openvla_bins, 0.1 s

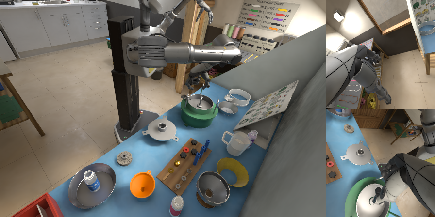R 183 -102 803, 16 77 62, -98 3 22, 24, tips 15 23 122, 17 80 123, 6 47 80, -11 43 71. L 358 -775 1360, -7 76 65, -95 -24 18, 104, tips 9 10 133, 25 -112 135, 7 -113 135, -11 -113 131. Base. Camera 1464, 7 -76 -65

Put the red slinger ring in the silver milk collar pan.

125 139 120 130 108 114 64 128 125 128 128 128 128 128 128 128 128 128 128 128 128 128 128 128 128 255 128 128 128 128 128 128 128 128 128 128 128 128 128 128 128
